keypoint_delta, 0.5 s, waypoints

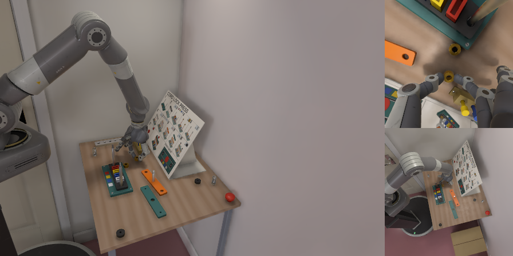R -217 728 1053, -3 100 2, -83 -4 55, 21, tips 0 -23 175, 30 112 167, 0 21 178, -30 111 168. Base. Camera 1543, 4 46 89, 100 -9 0

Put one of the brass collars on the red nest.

R462403470491500514509501483t500513495i500489506m500479492r500486507 B500500500
